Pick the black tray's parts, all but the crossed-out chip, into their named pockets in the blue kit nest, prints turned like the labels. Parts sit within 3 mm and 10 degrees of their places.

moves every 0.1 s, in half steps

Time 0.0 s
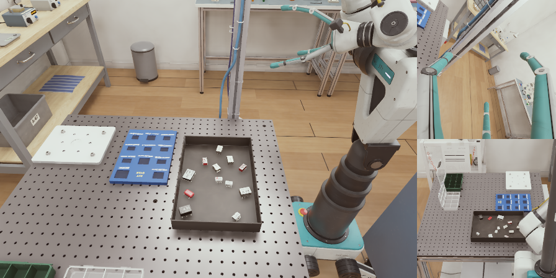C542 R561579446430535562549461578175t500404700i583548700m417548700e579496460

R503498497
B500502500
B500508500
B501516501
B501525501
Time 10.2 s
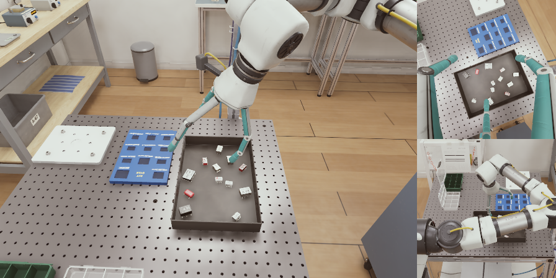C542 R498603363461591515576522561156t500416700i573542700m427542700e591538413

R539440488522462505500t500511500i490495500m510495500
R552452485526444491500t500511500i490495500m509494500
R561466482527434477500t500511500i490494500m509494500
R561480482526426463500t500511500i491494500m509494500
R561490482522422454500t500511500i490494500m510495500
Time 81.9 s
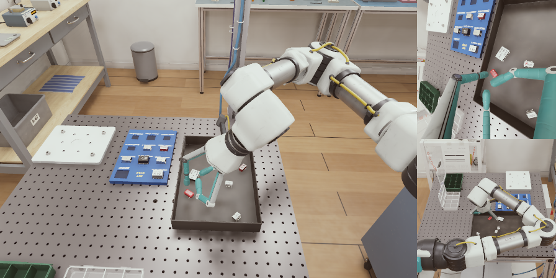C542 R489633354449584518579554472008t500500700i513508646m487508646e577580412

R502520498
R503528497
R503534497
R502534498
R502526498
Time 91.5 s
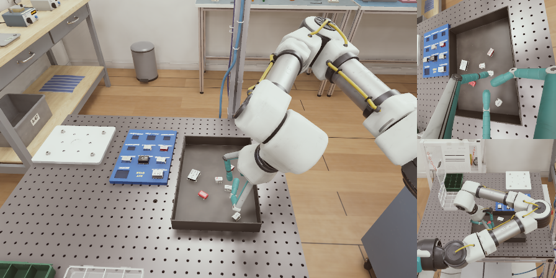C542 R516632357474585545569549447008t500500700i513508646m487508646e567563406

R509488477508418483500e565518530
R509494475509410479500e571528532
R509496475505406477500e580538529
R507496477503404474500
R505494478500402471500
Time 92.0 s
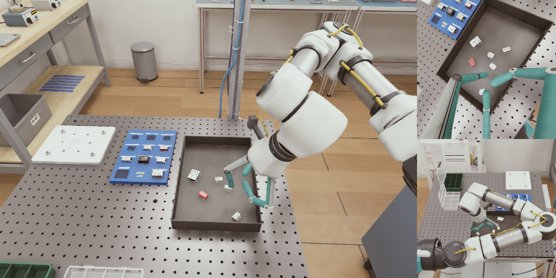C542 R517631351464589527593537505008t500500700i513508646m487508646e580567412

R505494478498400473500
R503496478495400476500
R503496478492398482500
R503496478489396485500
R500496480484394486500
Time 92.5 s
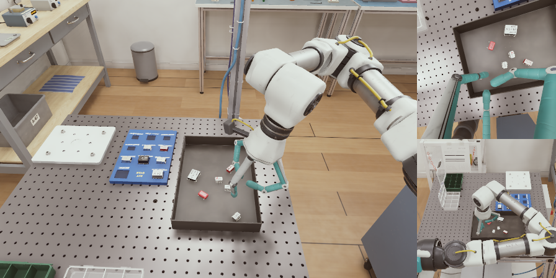C542 R518631344473596493563523574008t500500700i513508646m487508646e593577415

R500498480478394489500
R498500481468394489500
R497504483459398489500
R495506485457408493500
R495506485458424495500
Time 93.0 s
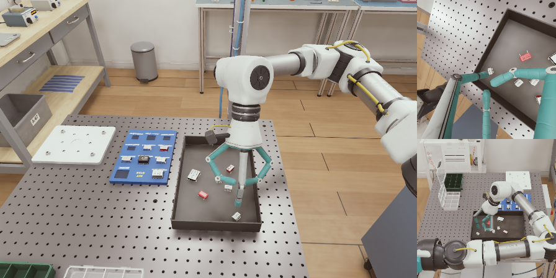C542 R519632338500590456500544590008t500500700i513508646m487508646e595580416

R498506489467448499500
R500502492480470500500
hold
R503498497
R503500497500498500500
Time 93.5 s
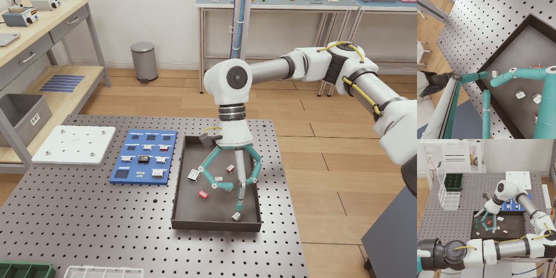C542 R519632337509584446485554582008t500500700i513508646m487508646e592581415

hold
hold
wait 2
R502502500
R502510500
R504520501
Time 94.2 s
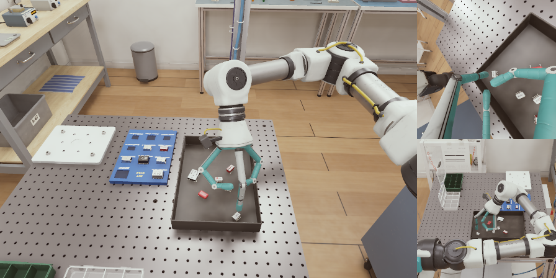C542 R519633337510584446484554582008t500500700i513508646m487508646e592581415

R504528501
R502534500
R502534500
R500526498
R502516498
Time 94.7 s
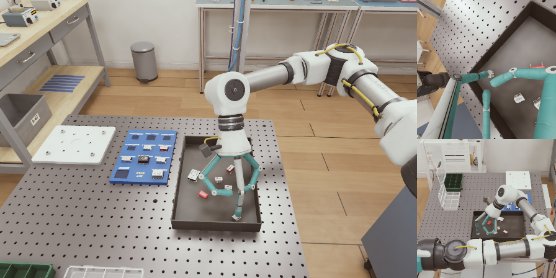C542 R520640337510584446484555582008t500500700i513508646m487508646e592582415

R500508500
R495502505
R489500514
R484500519
R484500519t500502499
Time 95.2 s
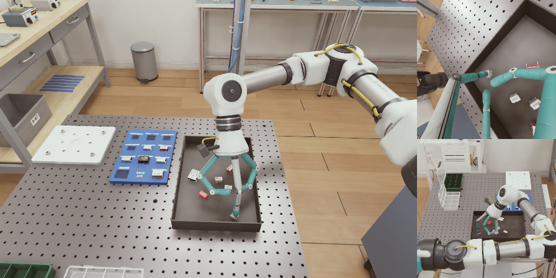C542 R518641339510584446484555582009t500498700i513508646m487508646e592582415

R487498514t500503499
R494490507
R500480502t500503499
R502470498t500502500
R501464496t500500501
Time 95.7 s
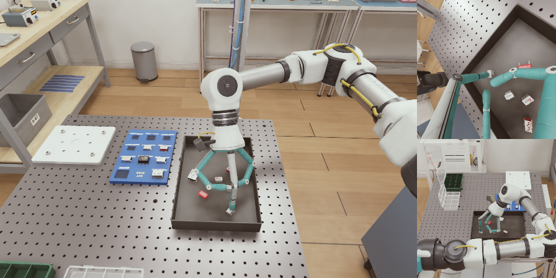C542 R516640342510584446484555582008t500501699i513508646m487508646e591582415

R498452498
R496440501504500501500t500499500
R486430507508500502500
R475428513512500503500
R461436520514500503500
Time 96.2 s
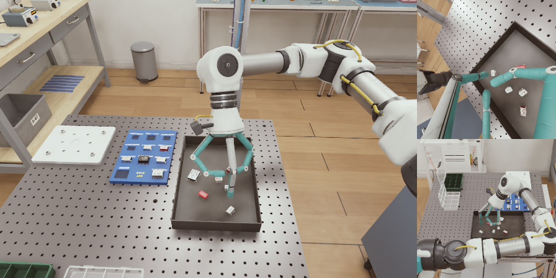C542 R514627343509586449484551584008t500500700i513508646m487508646e588579415

R456450523516500503500
R456470523514500503500e463474492
R463484521512500503500
R474494515508500502500
R486498507506500499500
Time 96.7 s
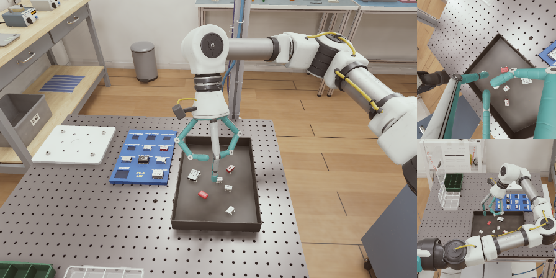C542 R504621349507590457483543589008t500500700i513508646m487508646e580574413

hold
hold
hold
Rt500499500m499500501
Rt500486504i505503515m494503515
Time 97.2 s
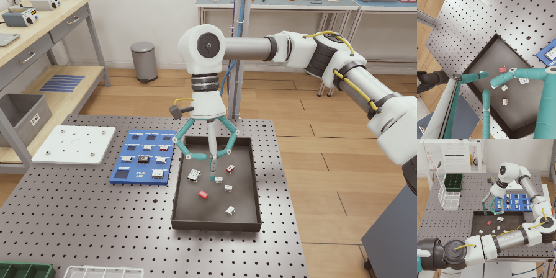C542 R504621349508591459483542589008t500500700i513508646m487508646e579573412

Rt500455508i525514540m475514541
Rt500427505i552530550m449530550
Rt500432498i560535534m440535534
Rt500450491
Rt500476493i518510500m482511500
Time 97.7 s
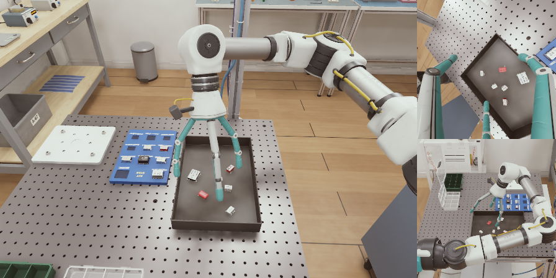C542 R504621349508591459483542589173t500409701i581547700m419547700e579573412

hold
Ri502501500m499501500
Rt500503500i497498500m503498500
R500496498503498505500t500509500i491495500m508495500
R498496500510492510500t500512500i489494500m511494500
R494496501520474521500t500512500i490494500m510494500
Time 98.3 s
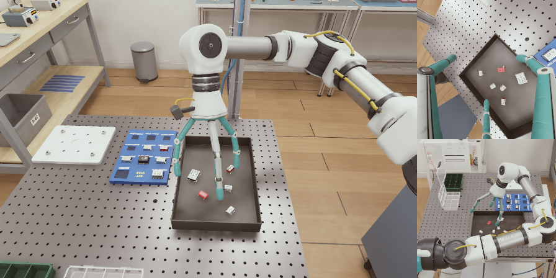C542 R503621350506592462479538590156t500415700i573542699m427542699e579573412

R487496503531456527500t500512500i489494500m510494500
R476496505541434529500t500512500i490494500m510494500
R470496506547422528500t500512500i490494500m510494500e455466480
R470500506545422520500t500512500i489494500m511494500
R476506507539432510500t500512500i489494500m511494500
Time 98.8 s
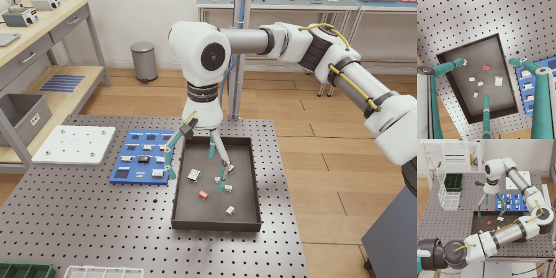C542 R497622353499600492432505573117t500435700i556532699m443533699e571567409

R484510507524452503500t500512500i489494500m511494500
R491514504513472499500t500512500i489494500m511494500
R498512502t500512500i489494500m510494500
R500508500502496498500t500512500i490494500m510494500
Rt500512500i490494500m510494500
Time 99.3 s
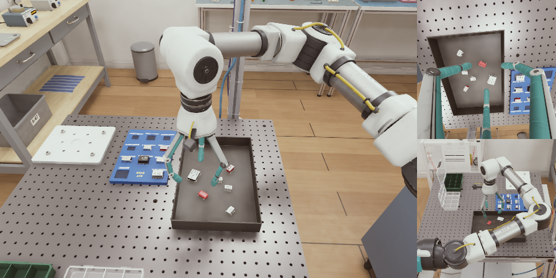C542 R495624355500600500420500560079t500455700i540523699m460523699e566566407

Rt500512500i490494500m510494500
R503498497t500512500i490494500m510494500
Rt500512500i490494500m510494500
Rt500505500i490494500m510494500
Rt500505500i496497500m504497500
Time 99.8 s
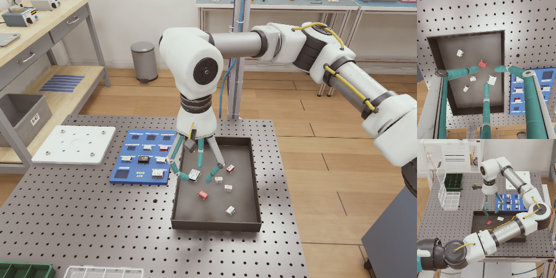C542 R495625355500600500420500560046t500471700i525515699m474515699e566566407

Rt500504500i497498500m504497500
Rt500510498i490494497m510494497
Rt500501500i498499500m502499500
hold
hold
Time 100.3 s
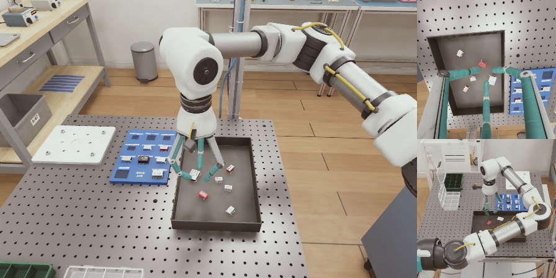C542 R495625355500600500420500560034t500475699i520511699m479512699e566566407

Rt500484500i490494500m511494500
Rm512493500
Rt500489500i490495500
hold
hold
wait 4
